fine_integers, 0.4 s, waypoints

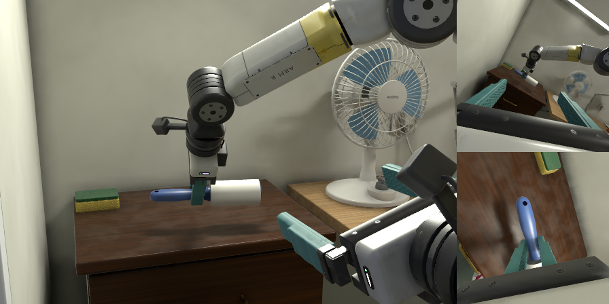R 868 -121 74, 38 -43 -82, 46 -68 57, 24. L 469 252 232, 71 -70 -7, -65 -69 32, 110. Camera 342 728 396, 46 -86 -23, -88 -47 0
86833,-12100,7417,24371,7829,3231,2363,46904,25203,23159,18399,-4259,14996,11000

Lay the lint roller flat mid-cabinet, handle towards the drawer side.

87100,-12508,7516,23625,10245,3950,0,46900,25187,23165,18400,-4273,15008,11000
